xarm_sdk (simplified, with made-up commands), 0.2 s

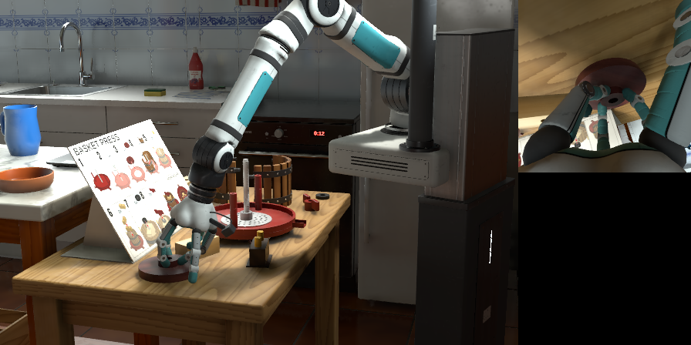R 315 566 26, 24 19 -95, 76 57 31, 39, tips 0 2 141, 111 -36 130, 24 29 146, -29 32 148, -25 -9 108. Base. Camera -782 1650 578, 61 -76 -23, -78 -62 -2
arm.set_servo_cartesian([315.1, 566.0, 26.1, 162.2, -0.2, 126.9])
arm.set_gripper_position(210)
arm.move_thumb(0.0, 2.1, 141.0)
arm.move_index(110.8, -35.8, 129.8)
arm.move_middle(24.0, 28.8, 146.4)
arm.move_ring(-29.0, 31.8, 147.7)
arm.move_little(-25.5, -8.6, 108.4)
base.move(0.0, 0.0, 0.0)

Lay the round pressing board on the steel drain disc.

arm.set_servo_cartesian([315.3, 565.6, 24.3, 162.1, -0.3, 126.7])
arm.set_gripper_position(129)
arm.move_thumb(0.0, -2.5, 144.3)
arm.move_index(111.7, -36.0, 129.0)
arm.move_middle(5.7, 22.8, 140.4)
arm.move_ring(-14.6, 22.1, 143.0)
arm.move_little(-25.6, -8.7, 108.3)
